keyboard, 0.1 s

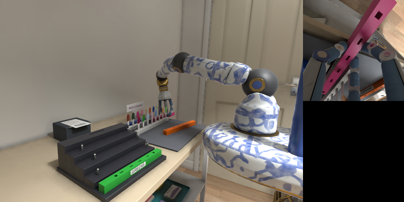R 107 291 1156, 16 98 -11, 83 -20 -52, 26, tips 0 -21 152, 18 13 150, -16 12 150. Base. Camera 325, 0 18 98, 100 -3 0

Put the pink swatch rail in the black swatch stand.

> r6 x15
